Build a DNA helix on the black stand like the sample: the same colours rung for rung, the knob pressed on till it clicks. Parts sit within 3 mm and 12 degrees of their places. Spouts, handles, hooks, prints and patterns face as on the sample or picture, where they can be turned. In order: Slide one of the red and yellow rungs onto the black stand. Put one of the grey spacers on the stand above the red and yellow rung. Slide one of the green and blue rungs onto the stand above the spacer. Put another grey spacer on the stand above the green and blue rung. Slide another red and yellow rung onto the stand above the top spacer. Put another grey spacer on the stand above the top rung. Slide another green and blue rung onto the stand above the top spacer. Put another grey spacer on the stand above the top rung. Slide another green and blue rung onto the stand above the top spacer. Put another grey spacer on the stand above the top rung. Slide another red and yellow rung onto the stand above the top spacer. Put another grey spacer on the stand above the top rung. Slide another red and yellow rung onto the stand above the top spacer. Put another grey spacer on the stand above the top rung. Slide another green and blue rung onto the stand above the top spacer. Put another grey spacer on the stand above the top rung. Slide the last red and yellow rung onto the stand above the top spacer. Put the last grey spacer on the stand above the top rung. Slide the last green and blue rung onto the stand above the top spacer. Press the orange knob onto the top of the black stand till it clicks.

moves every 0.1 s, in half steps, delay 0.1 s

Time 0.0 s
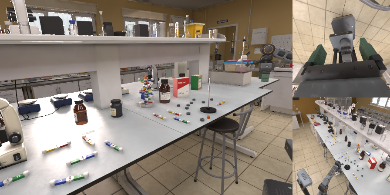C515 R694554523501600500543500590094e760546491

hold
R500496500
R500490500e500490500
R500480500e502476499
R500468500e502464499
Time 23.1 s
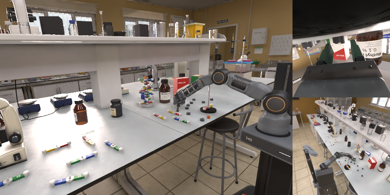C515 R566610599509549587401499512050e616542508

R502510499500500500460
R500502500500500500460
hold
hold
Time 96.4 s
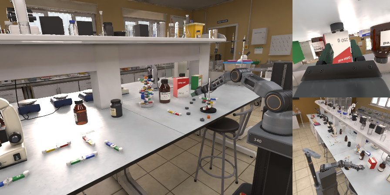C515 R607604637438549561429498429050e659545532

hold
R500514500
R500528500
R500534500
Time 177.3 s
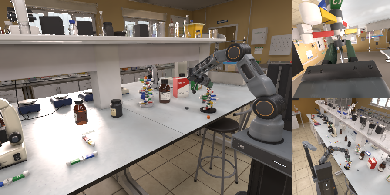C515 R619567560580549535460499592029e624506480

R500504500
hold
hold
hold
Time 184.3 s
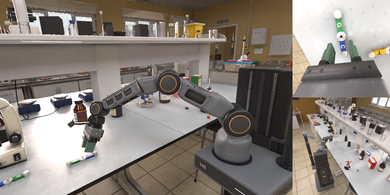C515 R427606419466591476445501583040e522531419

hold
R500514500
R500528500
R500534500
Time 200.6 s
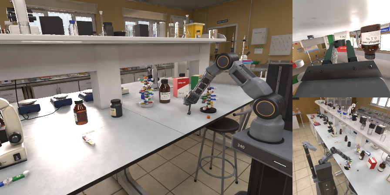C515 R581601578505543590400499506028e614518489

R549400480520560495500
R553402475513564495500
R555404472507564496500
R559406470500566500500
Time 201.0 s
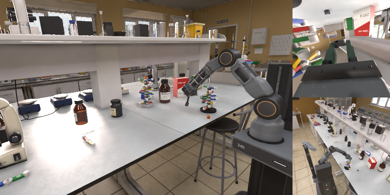C515 R591580573545531584412499548028e614513483

R560410469494566506500
R561410466490566511500
R561412466489564513500
R562410467491562512500
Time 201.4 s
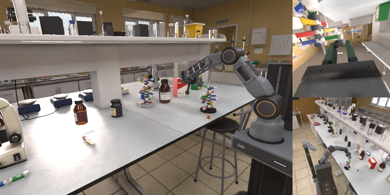C515 R604561566576538553444498583028e617510481

R563412469494560513500
R559430474496554512500
R549452477497548511500
R530488487499532505500
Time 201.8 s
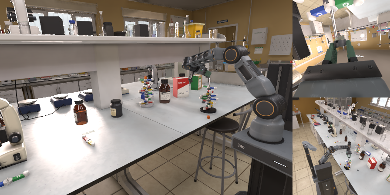C515 R617545560586548517481499598028e622509483

R513514495
R502518499500504500500
R500506500500502500500
R500500500
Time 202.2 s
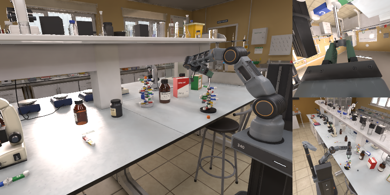C515 R619546559587550507492499600028e622510485

hold
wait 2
R500502500
R500506500500502500500
R500510500
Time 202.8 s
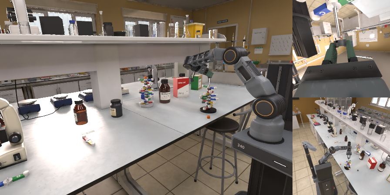C515 R619546559587549507492499600028e622510485

R500512500
R500512500
R500510500
R500510500
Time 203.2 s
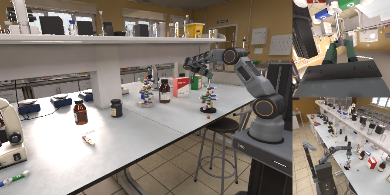C515 R619549559587549506493499600028e622511486

hold
hold
hold
R500514500
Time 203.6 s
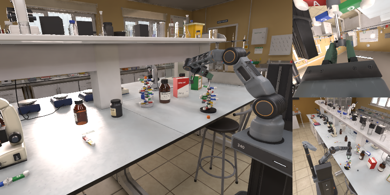C515 R619550559587549506493499600028e622511486

R500530500
R500544500
R500548500
R500540500
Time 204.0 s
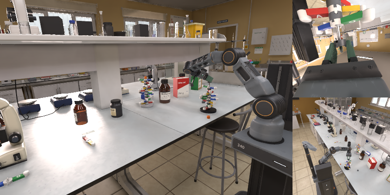C515 R619557559587549506493499600028e621512487

R499526498
R499516498
R500508500500500500517
hold
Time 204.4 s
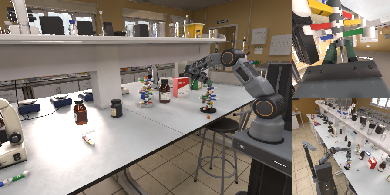C515 R619562559587549506493499600028e621513488

R500500500
hold
hold
hold
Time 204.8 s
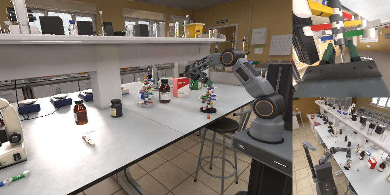C515 R619562559587549506493499600042e621513488

hold
hold
R485486498499500503495
R464476491501502509500
R431482474500506523500
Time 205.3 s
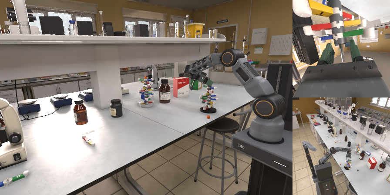C515 R618561559586550506493499600045e620513488

R404496457498510536500
R392512444499514540500
R389524436500518539500
R390530433502520538500
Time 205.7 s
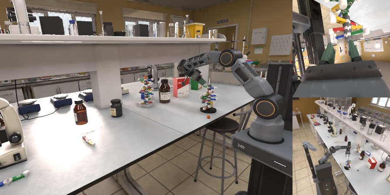C515 R600560550573568501500499600040e616514485

R389534431502522538500
R389534431503524536500
R390536433504524535500
R390536433508526533500
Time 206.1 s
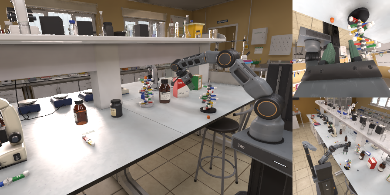C515 R577566536552585493515499599040e611514482

R390534433507530531500
R388534434509532530500
R387534435511532531500
R387532435514530531500
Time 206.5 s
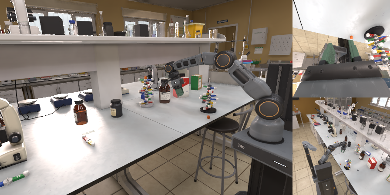C515 R554574522531595490535499594040e606515477

R389532436514528531500
R390532437516526530500
R389532438518526531500
R389530438521524532500
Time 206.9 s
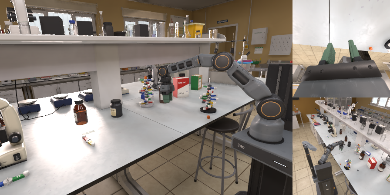C515 R530580508508600496553499585040e600517471

R389530438523520531500
R390530440523516531500
R392528441524514528500
R403524446523514526500
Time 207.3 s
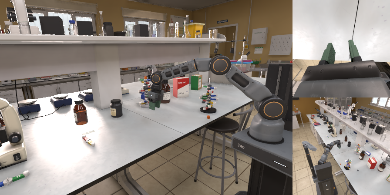C515 R507587495487598513566499575040e592521463

R418520456521510523500
R441516468516506519500
R463510480510502513500
R480504491
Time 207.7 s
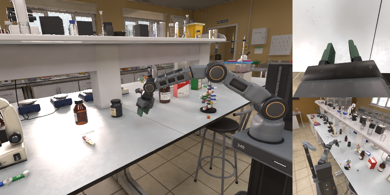C515 R490591486473592528571499570040e585529457

hold
hold
hold
hold
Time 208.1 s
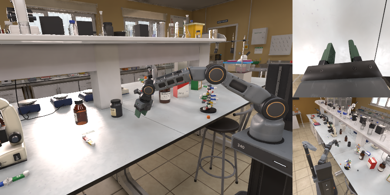C515 R487591484471591530571500570040e584530456

B506500500
B516500499
B528500498
B538500497
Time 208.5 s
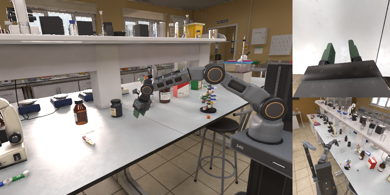C515 R484591483471591530572500570040e581530454

B547500496
B554500495
B561500495
B566500495
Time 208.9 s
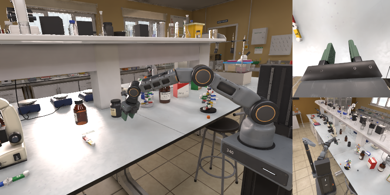C515 R466591474471591530572500569040e565530446

B568499494
B567499494
B564500496
B561500498
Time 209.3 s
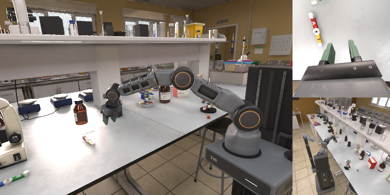C515 R441592463472591530574500568040e540530433

B555500497
B545500496
B536500497
B526500497
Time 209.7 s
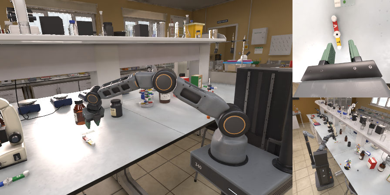C515 R422592454472591531574500567040e519530423

B515500498
hold
hold
hold
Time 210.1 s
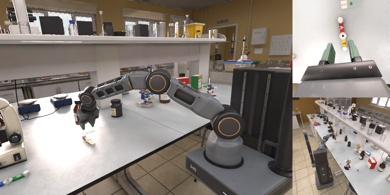C515 R417591452472591531574500567040e512530420

hold
R502518499
R504536499
R503554498
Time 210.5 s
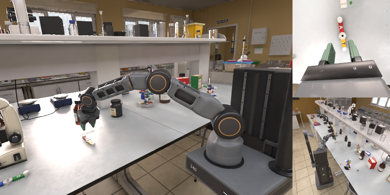C515 R418594452472591531574500567040e513530420

R503562498
R503554498
R502534499
R500514500
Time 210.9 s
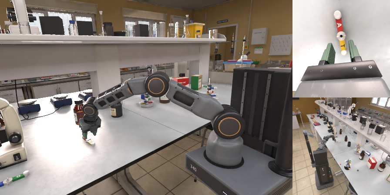C515 R418605452472591531574500567040e511533420

R501504502
hold
hold
R500516500
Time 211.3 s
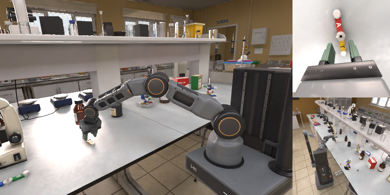C515 R419606452472591531574500567040e511533420

R500530500
R500534500
R500528500
R500522500
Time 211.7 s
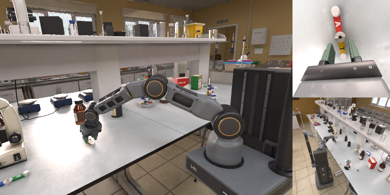C515 R418612452472591531574500567040e510535420

R500518500502500499460
hold
hold
hold
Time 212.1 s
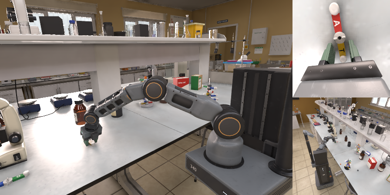C515 R418615452473591532574499567040e509537420

R500500500
hold
hold
hold
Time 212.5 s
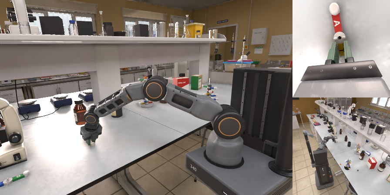C515 R418615452472591532574499567017e509537420

R500496500
R503478501
R511456505498498501500
R541440519496496498500
R572434534497496495500
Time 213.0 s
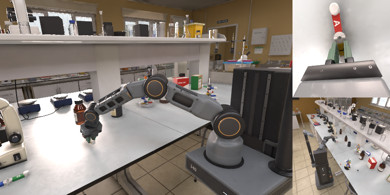C515 R419610453472591531574500567017e510534420

R595436546497496495500
R604442549495494496500
R611446552495494496500
R611450552497496495500
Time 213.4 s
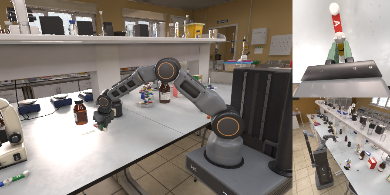C515 R438597461473592527571500570017e524517423

R611452552497496495500
R612452553497494495500
R613450555497494495500
R613450555497494495500
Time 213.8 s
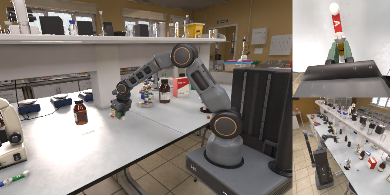C515 R461586472474594523568500573017e542504425

R613452555497496495500
R612452553497496495500
R614452554497494495500
R614452554497494495500
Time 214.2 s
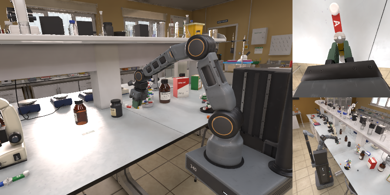C515 R485576484476595520566501576017e557498423

R613450555497494495500
R612452553497494495500
R613452555498494494500
R613452555498496494500
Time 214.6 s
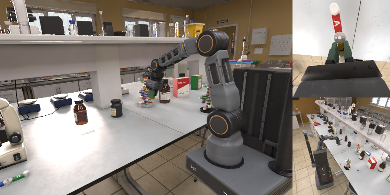C515 R509566495478596516562501579017e567495421

R613450555497496495500
R613452555497494495500
R614452557497494495500
R613450555497496495500
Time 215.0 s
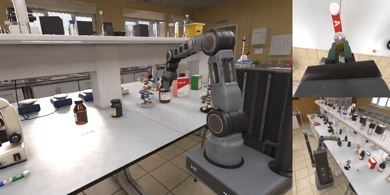C515 R532555507480597513559501581017e572495422

R613450555498496494500
R612452553498494494500
R598458548497494495500
R584466541497496495500
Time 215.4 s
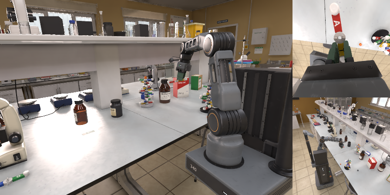C515 R556545518482598511556501583017e575497429

R559476528498496494500
R536484519
R515492509
hold
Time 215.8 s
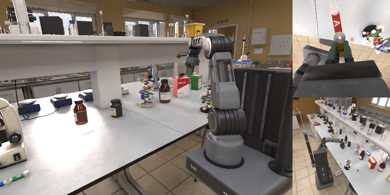C515 R569539525485599509553501585017e578499437

hold
R500500500
hold
B494500500
B484500500
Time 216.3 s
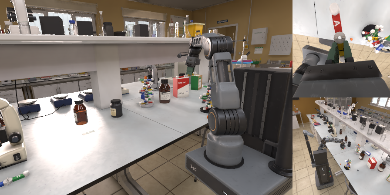C515 R570539525485599509553501585017e578500437

B473500502
R504502502498498501500 B462500503
B453500504
R501500502500500500500 B445500505
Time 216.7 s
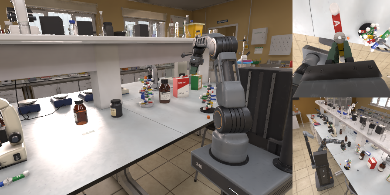C515 R579539530485599508553501585017e587500442

B439500506
B435499506
B433499506
B433500505
